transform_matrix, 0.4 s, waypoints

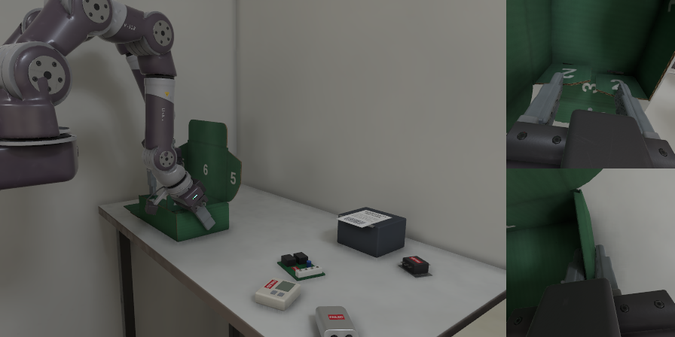R 450 -98 34, 56 1 -83, 1 -100 -1, 15. L 444 124 80, 1 0 -100, -100 2 -1, 71. Base. Camera -67 -961 375, 60 77 -19, 79 -61 0
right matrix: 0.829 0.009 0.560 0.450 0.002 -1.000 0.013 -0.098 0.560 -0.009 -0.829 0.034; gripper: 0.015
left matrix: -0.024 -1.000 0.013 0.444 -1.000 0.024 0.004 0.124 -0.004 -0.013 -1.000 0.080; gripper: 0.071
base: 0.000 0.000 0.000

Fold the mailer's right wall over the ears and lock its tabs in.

right matrix: 0.827 0.011 0.562 0.450 0.010 -1.000 0.006 -0.100 0.562 0.001 -0.827 0.033; gripper: 0.000
left matrix: -0.021 -1.000 -0.007 0.443 -1.000 0.021 0.003 0.126 -0.003 0.007 -1.000 0.067; gripper: 0.073
